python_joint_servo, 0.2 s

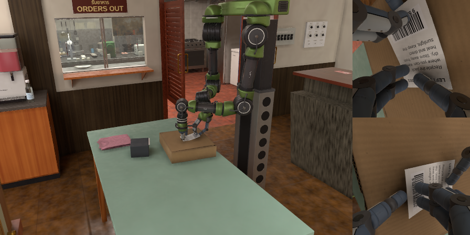R joints -51 -15 113 13 -106 58, 291 -1 101, 42 -3 -91, 90 -7 42, 11, tips 0 -15 145, 12 13 146, -12 14 147. L joints -26 0 96 -3 -95 -95, 380 -16 95, -31 -52 -80, 41 68 -60, 6, tips 0 12 145, 12 -11 147, -12 -11 147. Torso joints 753. Base. Camera 1014 1479 805, -34 -88 -34, -93 37 -2
right.servo_j([-0.889, -0.255, 1.967, 0.222, -1.857, 1.010])
right.gripper.move(0.011)
right.move_thumb(0.000, -0.015, 0.145)
right.move_index(0.012, 0.013, 0.146)
right.move_middle(-0.012, 0.014, 0.147)
left.servo_j([-0.461, -0.005, 1.672, -0.050, -1.663, -1.660])
left.gripper.move(0.006)
left.move_thumb(0.000, 0.012, 0.145)
left.move_index(0.012, -0.011, 0.147)
left.move_middle(-0.012, -0.011, 0.147)
torso.move(0.753)
base.move(0.000, 0.000, 0.000)

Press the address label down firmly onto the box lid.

right.servo_j([-0.893, -0.256, 1.969, 0.223, -1.857, 1.015])
right.gripper.move(0.012)
right.move_thumb(0.000, -0.015, 0.146)
right.move_index(0.012, 0.014, 0.146)
left.servo_j([-0.461, -0.006, 1.661, -0.053, -1.651, -1.659])
left.gripper.move(0.024)
left.move_thumb(0.000, 0.031, 0.150)
left.move_index(0.012, -0.012, 0.147)
left.move_middle(-0.012, -0.012, 0.147)
